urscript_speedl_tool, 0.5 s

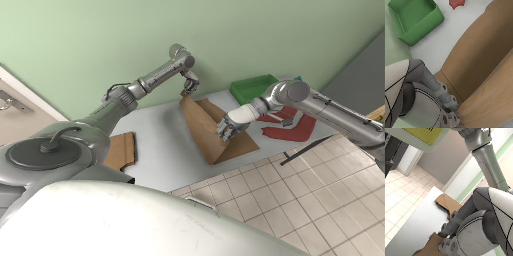R 127 431 261, -31 95 -10, -90 -32 -29, 0, tips 17 40 134, 25 54 136, 5 54 135, -11 51 132. L -25 521 631, -30 95 -10, -90 -32 -29, 1, tips 16 -38 134, 25 -53 135, 6 -56 136, -11 -51 131. Base. Head 20 54. Camera 1455, 0 82 58, 100 0 0

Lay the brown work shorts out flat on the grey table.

speedl(in_tool([0.000, -0.134, -0.007, -0.10, 0.01, -0.01]), a=5) # right
rq_move(255) # right
set_thumb([0.000, 0.000, 0.000]) # right
set_index([0.000, 0.000, 0.000]) # right
set_middle([0.000, 0.000, 0.000]) # right
set_ring([0.000, 0.000, 0.000]) # right
speedl(in_tool([-0.001, -0.070, -0.005, -0.10, 0.00, 0.00]), a=5) # left
rq_move(255) # left
set_thumb([0.000, 0.000, 0.000]) # left
set_index([0.000, 0.000, 0.000]) # left
set_middle([0.000, 0.000, 0.000]) # left
set_ring([0.000, 0.000, 0.000]) # left
set_base([0.000, 0.000, 0.000])
set_head([0.00, 0.00])
